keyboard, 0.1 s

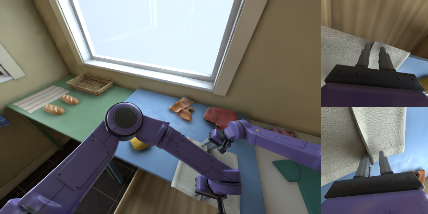R 253 597 354, -40 90 17, -82 -44 36, 26. L 166 597 135, -12 99 5, -97 -13 23, 27. Base. Head 9 41. Camera 1453, 0 66 75, 100 0 0

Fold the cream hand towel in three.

R> d4 r2 s2 l1 z10 L> d5 s2 k1 l2 z9
